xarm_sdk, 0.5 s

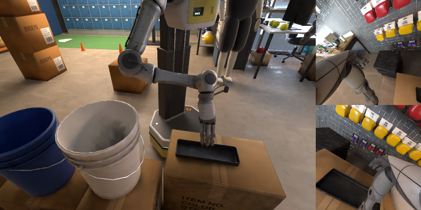R 519 -289 720, 8 8 -99, 70 -71 0, 104, tips 8 -17 129, 25 120 131, 7 120 131, -12 121 127. L 680 -52 1096, 0 0 -100, -100 0 0, 104, tips 9 10 133, 25 -112 135, 6 -113 135, -11 -113 131. Camera 808 -735 1231, -68 43 -59, 54 84 -2
right.set_servo_cartesian([519.0, -288.8, 720.0, 179.9, -6.5, 44.8])
right.set_gripper_position(850)
right.move_thumb(8.0, -17.4, 128.7)
right.move_index(25.3, 119.7, 130.7)
right.move_middle(7.1, 120.0, 131.2)
right.move_ring(-11.7, 121.1, 127.1)
left.set_servo_cartesian([680.2, -51.8, 1096.3, 179.9, 0.1, -90.0])
left.set_gripper_position(850)
left.move_thumb(8.8, 9.9, 133.1)
left.move_index(24.9, -112.5, 134.8)
left.move_middle(6.5, -112.5, 135.3)
left.move_ring(-11.4, -113.2, 131.3)

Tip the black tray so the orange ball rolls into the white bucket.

right.set_servo_cartesian([519.1, -289.2, 730.3, 180.0, -6.3, 44.8])
right.move_thumb(7.8, -17.9, 128.9)
left.set_servo_cartesian([680.1, -51.8, 1096.2, 180.0, 0.1, -90.0])
